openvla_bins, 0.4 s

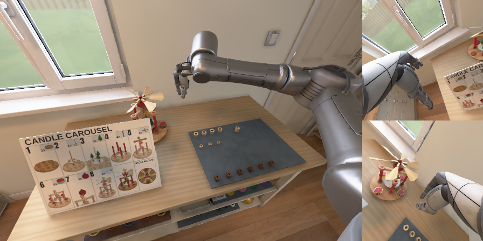R 1 -119 619, -1 75 66, -50 -58 65, 4, tips 16 36 134, 17 65 135, 7 47 80, -11 44 71. L -539 -33 281, 1 75 66, 41 60 -68, 104, tips 9 10 133, 25 -112 135, 6 -113 135, -11 -113 131. Base. Camera 1388, 0 -75 -66

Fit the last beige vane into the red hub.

131 129 127 128 128 128 9 128 128 128 128 128 128 128 128 128 128 128 128 128 128 128 128 128 128 255 128 128 128 128 128 128 128 128 128 128 128 128 128 128 128
